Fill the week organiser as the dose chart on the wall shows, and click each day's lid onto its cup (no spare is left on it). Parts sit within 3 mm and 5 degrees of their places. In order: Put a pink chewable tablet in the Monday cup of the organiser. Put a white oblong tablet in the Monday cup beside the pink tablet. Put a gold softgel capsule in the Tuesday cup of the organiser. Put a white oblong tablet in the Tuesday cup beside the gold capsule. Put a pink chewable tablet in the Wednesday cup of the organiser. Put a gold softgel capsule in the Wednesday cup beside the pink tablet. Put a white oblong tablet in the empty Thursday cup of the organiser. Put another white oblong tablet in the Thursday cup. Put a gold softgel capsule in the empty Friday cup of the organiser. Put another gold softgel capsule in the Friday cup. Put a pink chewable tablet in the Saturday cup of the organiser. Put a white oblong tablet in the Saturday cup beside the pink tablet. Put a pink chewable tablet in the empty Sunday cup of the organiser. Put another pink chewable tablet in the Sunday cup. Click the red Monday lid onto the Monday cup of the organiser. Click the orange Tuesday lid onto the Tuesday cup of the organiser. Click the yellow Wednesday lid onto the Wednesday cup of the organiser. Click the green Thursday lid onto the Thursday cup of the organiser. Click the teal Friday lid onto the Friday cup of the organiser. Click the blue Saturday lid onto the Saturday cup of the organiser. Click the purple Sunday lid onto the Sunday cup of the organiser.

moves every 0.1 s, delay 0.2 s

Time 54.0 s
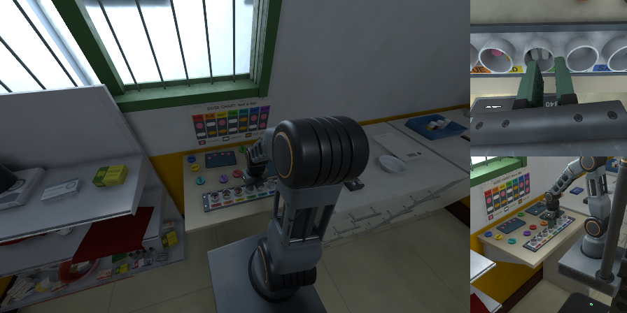C547 R521650348500600501588499547018e528540290

R529499544500453500500
R529501543500453500500
R527503540501454500500
R521506530501462500500
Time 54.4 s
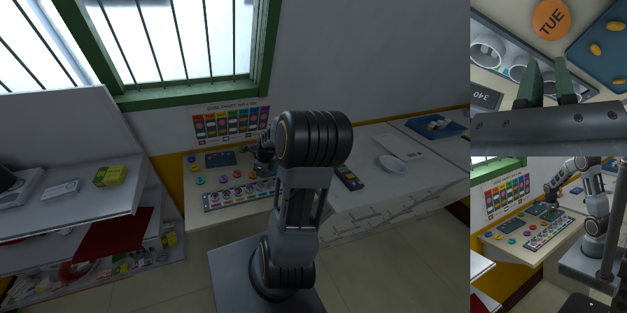C547 R533649366499600500538500593018e531543300

R513508519500472500500
R505505509500484499500
R501502503
R500500500
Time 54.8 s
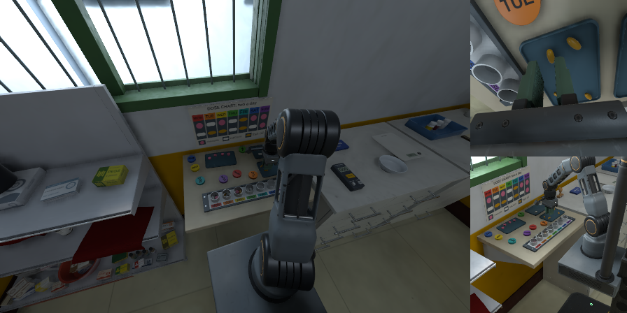C547 R541651377499600500488500599018e535549311

hold
R500501500
R500508500
R500515500
R500517500
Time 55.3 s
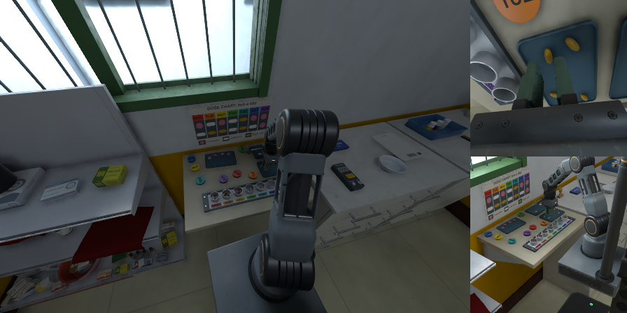C547 R541651377500600500486500599018e535549312

R500514500501500501497
R500510499
R500506499500500500500
hold
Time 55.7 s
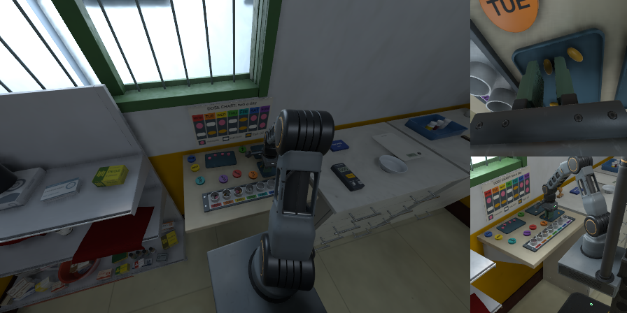C547 R541658377499600500486500599018e535552315

R500500501500500500497
hold
R500500500500500500497
hold
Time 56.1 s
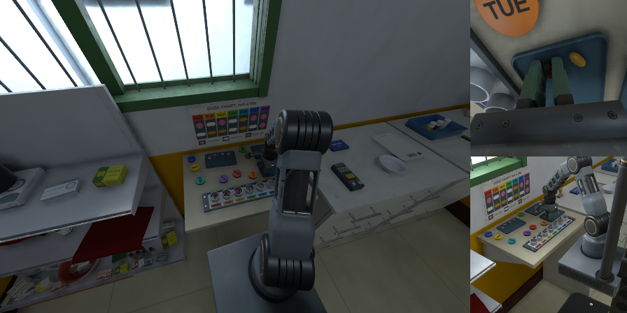C547 R541659377499600500486499599012e535552316

R500500500500499500497
R500500500
hold
hold
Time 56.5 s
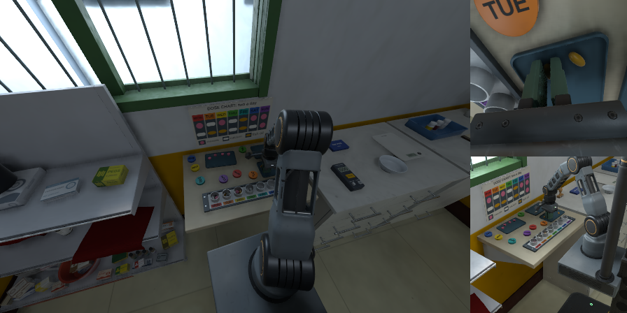C547 R541659377499600500485499599009e535552316

R500491500
R500482499500502500500
R497478494500511500500
R494479487500522500500
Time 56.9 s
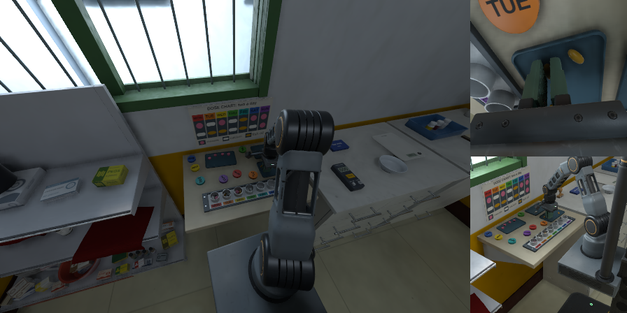C547 R541657377499600500485499599009e535552315

R489485477500534499500
R485492468499543499500
R483497465500546500500
R484500464500547500500
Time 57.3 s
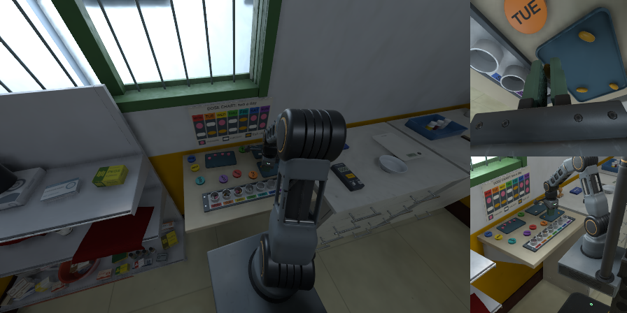C547 R537649370500600501525499597009e534546306

R485504466500547500500
R487507471500546500500
R491510481499538500500
R495512490499528500500
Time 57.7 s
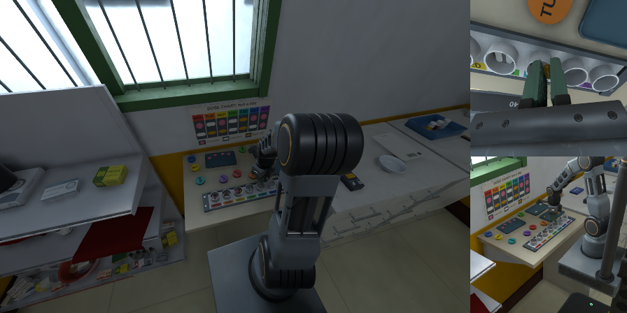C547 R530650355500600501582499557009e531541295

R498509496500516500500
hold
hold
hold
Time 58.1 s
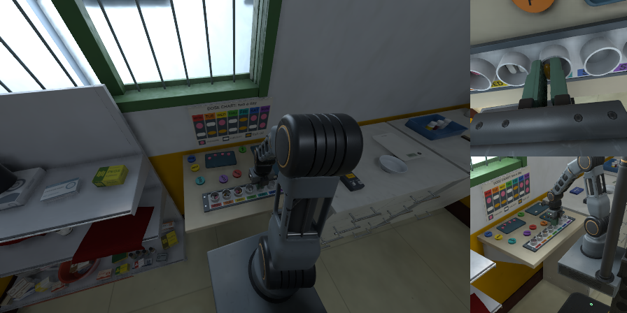C547 R528654350501600501597499525009e530541294

hold
hold
R500500500500500500509
hold
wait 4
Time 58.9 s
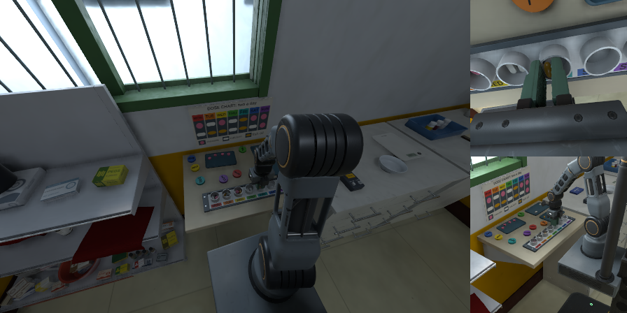C547 R528654350501600501597499525016e530541294

hold
hold
hold
hold
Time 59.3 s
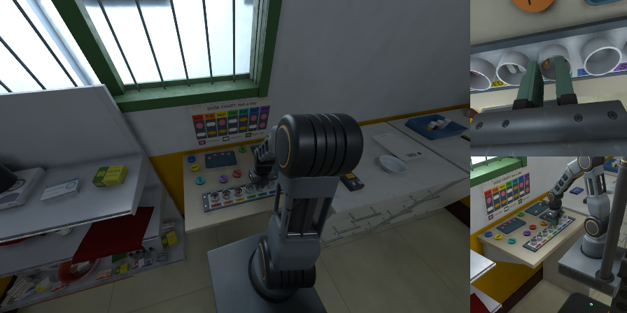C547 R528654350501600501597499525018e530541294

R504491504500505500500
R510484509500511500500
R524487521500516500500
R538494533500520500500
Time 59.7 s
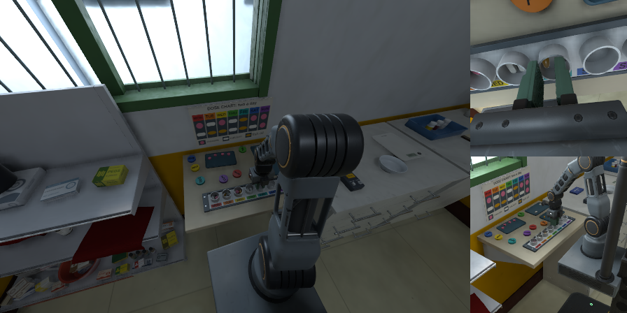C547 R529652351501600501597499522018e530541293

R545499539499522500500
R547500541500522500500
R547501541500521500500
R545502539500521500500
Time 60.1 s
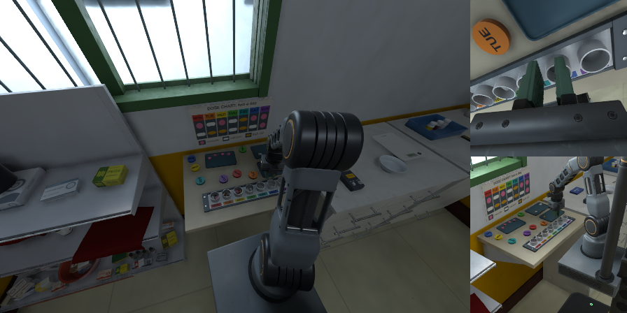C547 R544649364500600500600500494018e535544300

R535506530501518499500
R522509519501513499500
R510506509500507499500
R503502503
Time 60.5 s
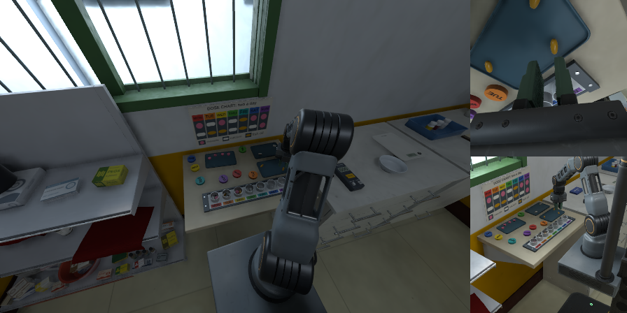C547 R562650379500600500593500464018e543551313

hold
hold
R500508500
R499515500
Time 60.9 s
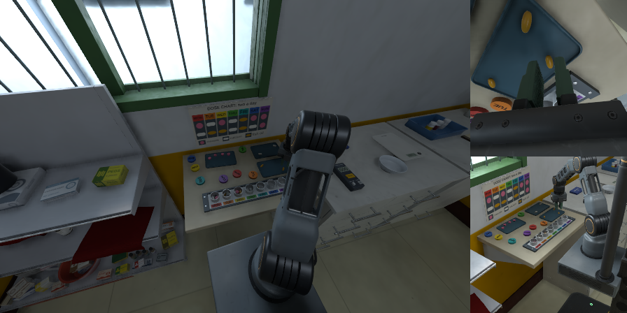C547 R565651382501600500591499458018e545553316

R499517500
R500514500500500500497
R500510499
R500506500
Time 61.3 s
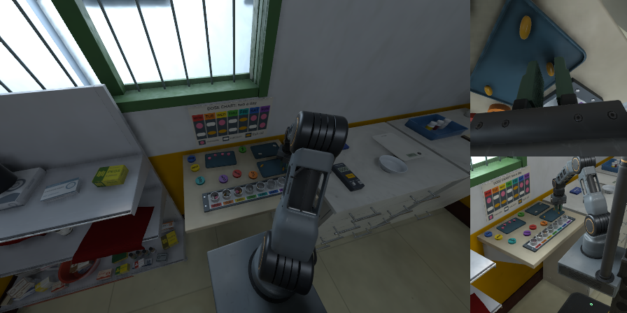C547 R565656382501600500591499459018e545555318

hold
hold
R500500500500500500497
hold
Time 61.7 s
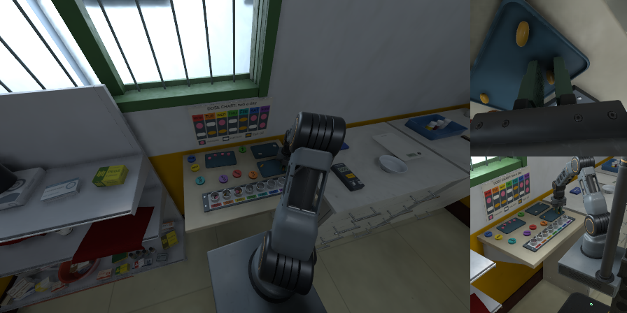C547 R565659382501600500591499458015e546556319

R500500500500500500497
hold
R500500500500500500497
hold
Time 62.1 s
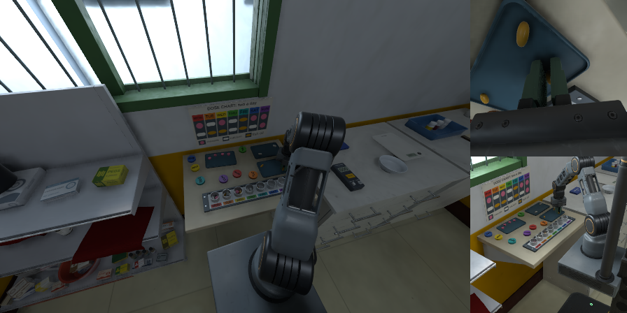C547 R565659382501600500591499458009e546556319

hold
R500490500
R498480499500499500500
R489476493501495500500
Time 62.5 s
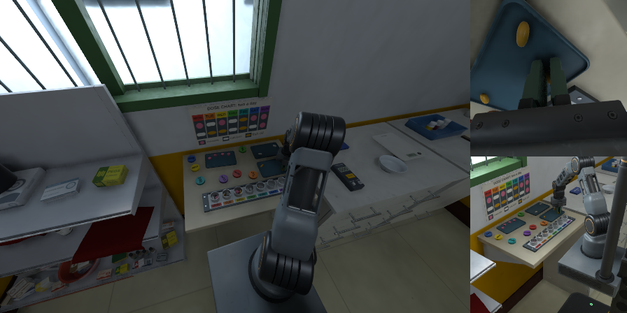C547 R565659382501600500591499458009e546556319

R478478487500490500500
R465486479500484500500
R456495473500480501500
R454499469499479501500
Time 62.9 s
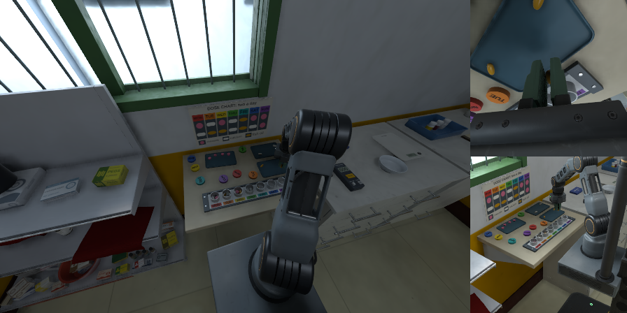C547 R558649378501600501595499469009e542551313

R455500467499478500500
R462502463500478500500
R471504462500479501500
R483510473500483501500
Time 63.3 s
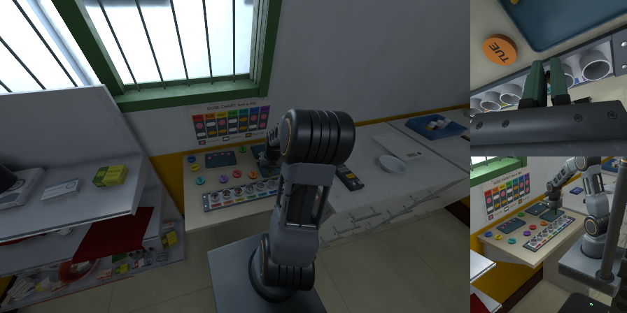C547 R538649364501600501600499501009e534544302

R492514486500487500500
R497510495499493500500
hold
R500500500
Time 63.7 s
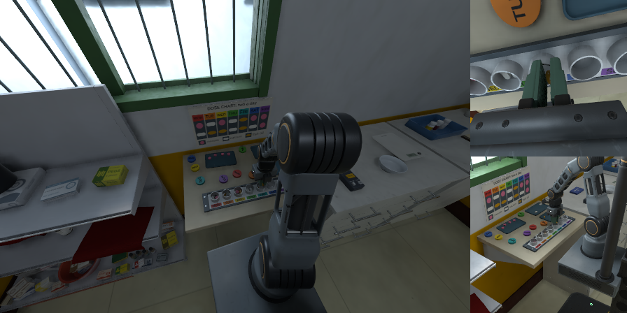C547 R532654354501600501597499524009e531542296

hold
R500500500500500500509
hold
hold
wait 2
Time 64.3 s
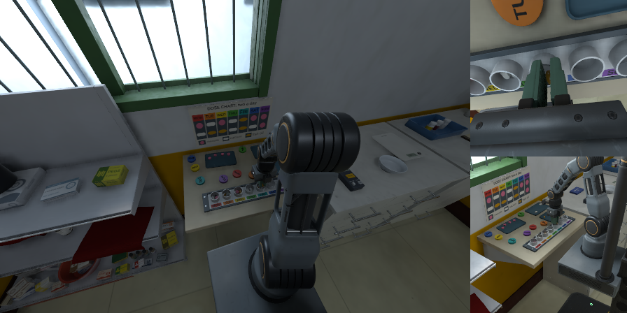C547 R532654354501600500597499525011e531542297

hold
hold
hold
R499493503500500500505
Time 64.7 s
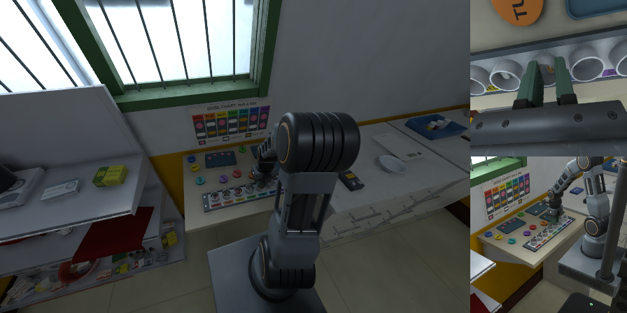C547 R532654354501600500597499525018e531542297

R495486507
R485486520500501500500
R475492533500502500500
R468497542
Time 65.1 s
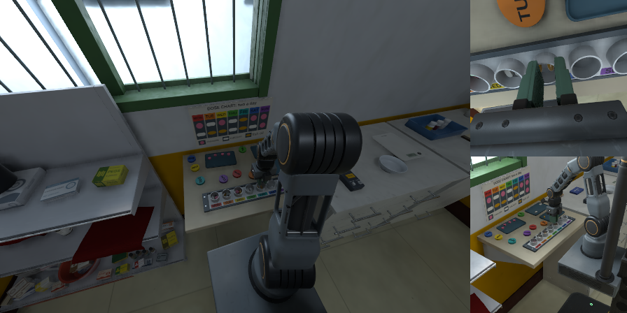C547 R531651355500600501597499525018e531541295

R466500544500501500500
R466501545500502500500
R465501546
R465501546501501501500
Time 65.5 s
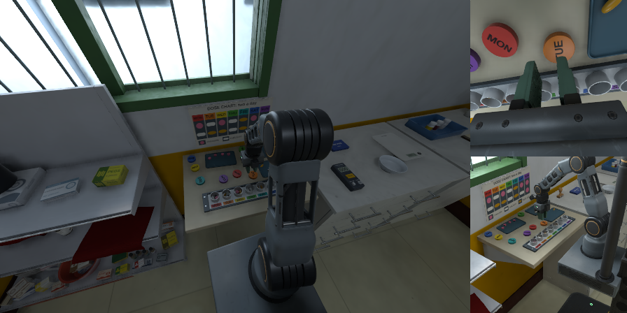C547 R518648372501600500597499523023e526546306

R465501545501501501500
R466501545501502500500
R468502542
R476506532500501500500
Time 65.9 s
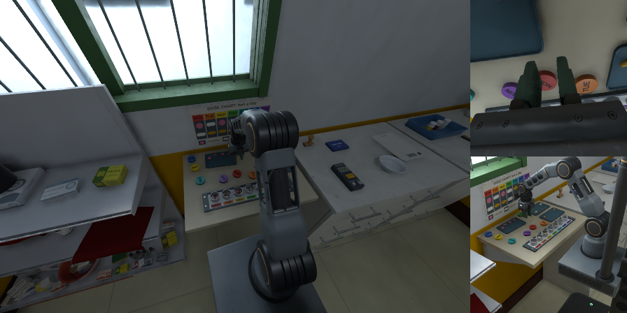C547 R503648392500600500598500520023e519557321

R486509520
R494506510
hold
R500500500
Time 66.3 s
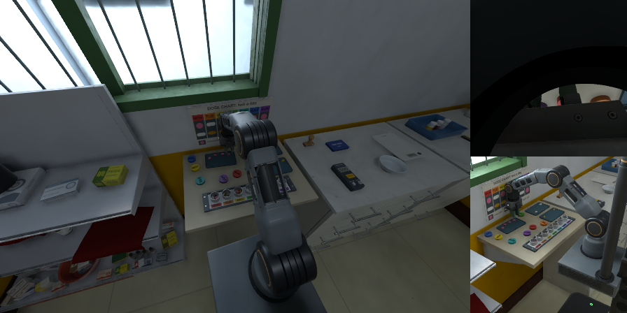C547 R492650406501600500598499519023e513569331

hold
R500501500
R500507500
R500515500500501500500
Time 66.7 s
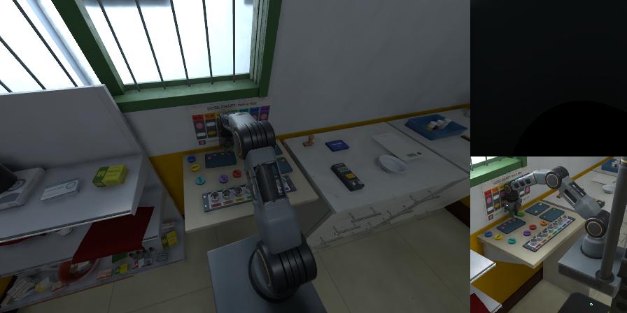C547 R491651407501600500598499519023e513570331

R500517500
R500514500500500500497
R501510500
R501506500
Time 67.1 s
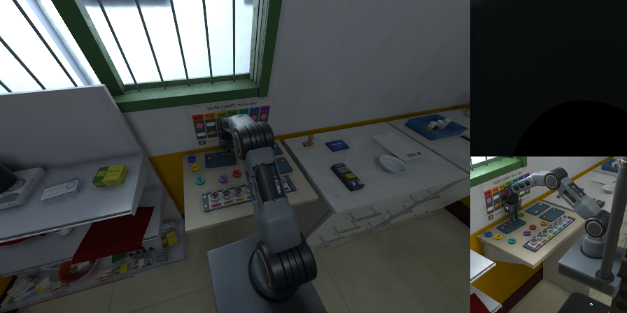C547 R491656407501600500598499518023e513572333

R500502500
R500501500501500500497
R500500500
R500500499500500500497
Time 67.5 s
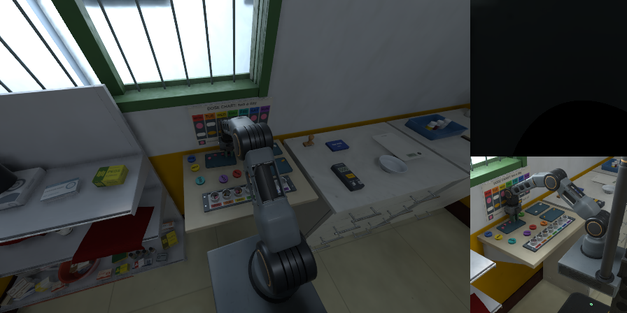C547 R492659407501600500598499518020e513573334

hold
R500500500500500500497
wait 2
R500489500
R502479498
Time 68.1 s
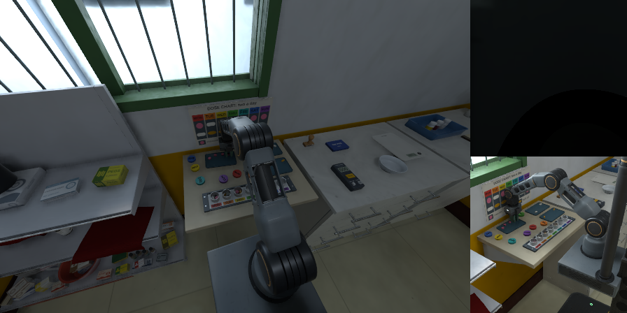C547 R491659407501600501598499518016e513573333

R510476490
R520480479
R530487469
R536495461
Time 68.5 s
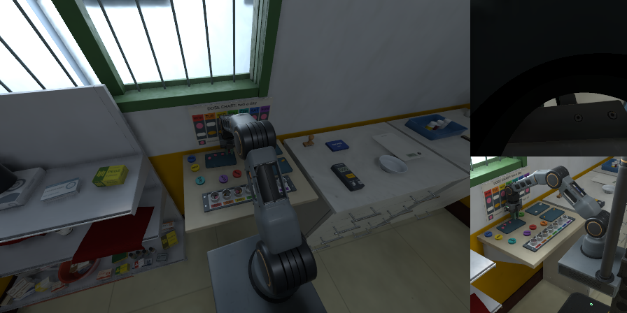C547 R493652405501600501598499518016e514568330

R539499458
R540499457
R540499458499500500500
R540500458
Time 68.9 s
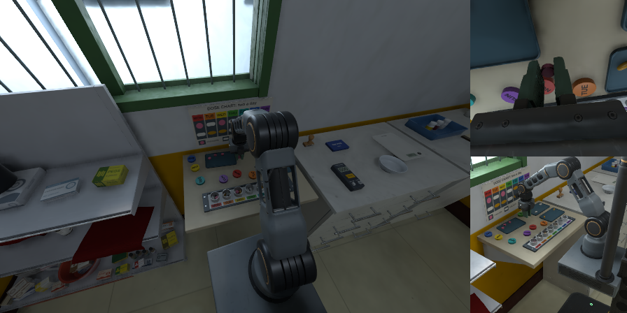C547 R508649389501600501598499518016e522555318

R540500458
R540500458
R539502459
R536504462
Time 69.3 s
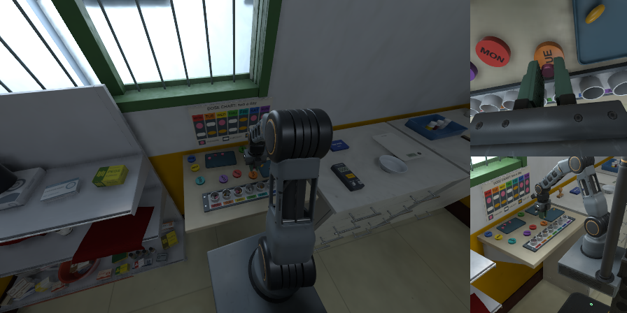C547 R526649370500600501598500518016e529546305

R525510473
R513514486
R506510495
R502503498500500500500
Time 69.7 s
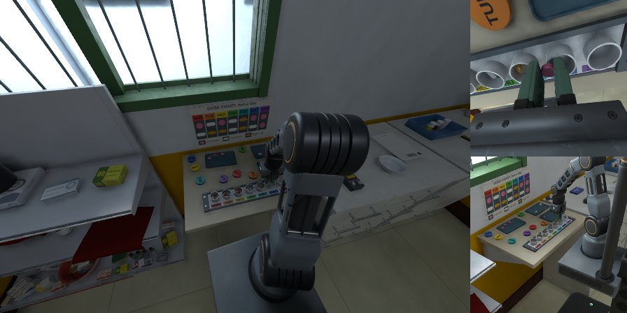C547 R540651355500600501598500518016e534542296

hold
R500500501
hold
hold
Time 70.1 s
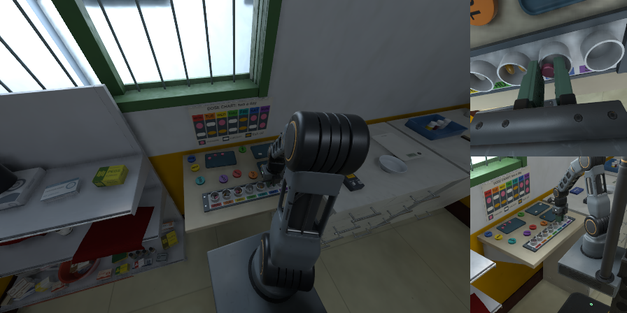C547 R541654353500600501598500518016e534542296

R500500500500500500509
hold
hold
hold
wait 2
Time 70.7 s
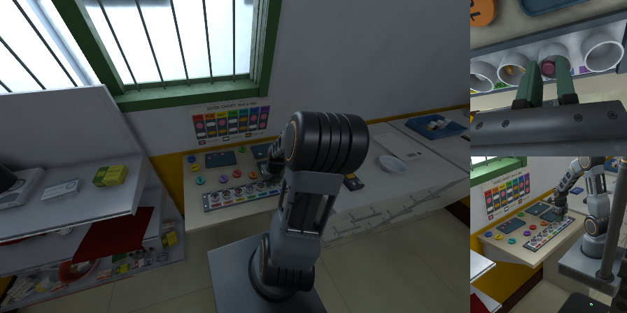C547 R542654353500600501598499518024e534542296

hold
hold
hold
R500492503500492500493
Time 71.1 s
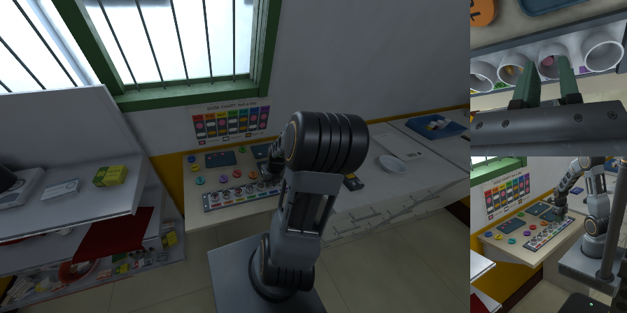C547 R542654353500600501598499518025e534542296

R499485509500482500500
R497486526500472500500
R495492542500466500500
R493498553500463500500
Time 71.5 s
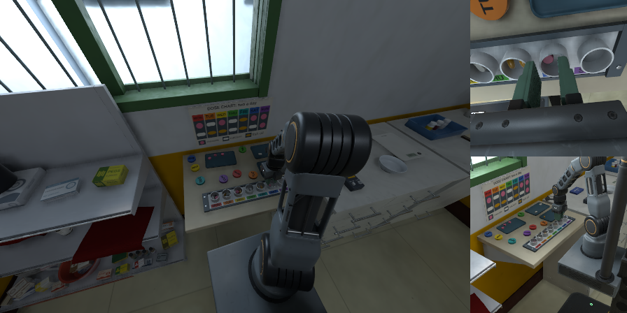C547 R541650356500600501593499536020e534542295

R493500556500462501500
R493501557500463501500
R493501558500463500500
R493501556501463500500
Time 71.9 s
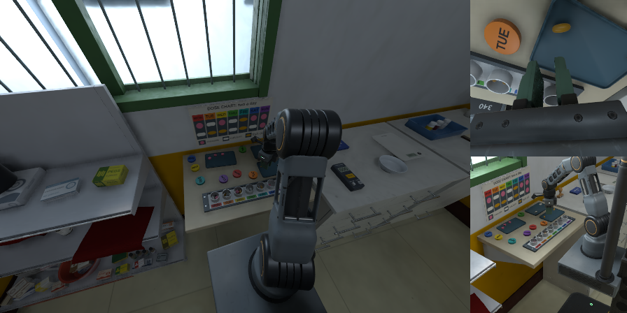C547 R539648379500600500560500580018e534548309

R494502552501464501500
R496506540501470500500
R497509525501477500500
R498506512500488500500
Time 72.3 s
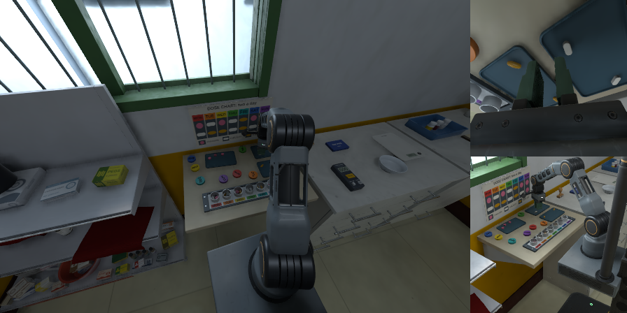C547 R536649402499600500510500600018e533560325

hold
R500500500501500500500
hold
hold
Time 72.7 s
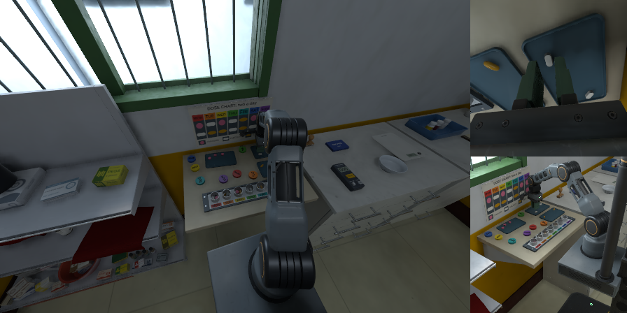C547 R535651407500600500494500600018e533566331

R501508500500499500500
R501515500
R500517500
R500514500500500500497
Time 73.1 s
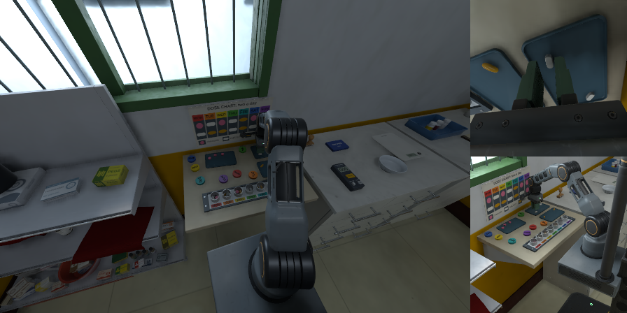C547 R535653407500600500493499600018e533566331

R500510500
R500506500
hold
hold
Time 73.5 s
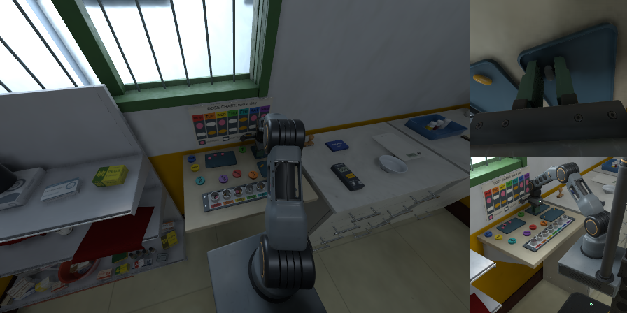C547 R535659407500600500493500600018e533569333

R500500500500500500497
hold
R500500500500500500497
hold
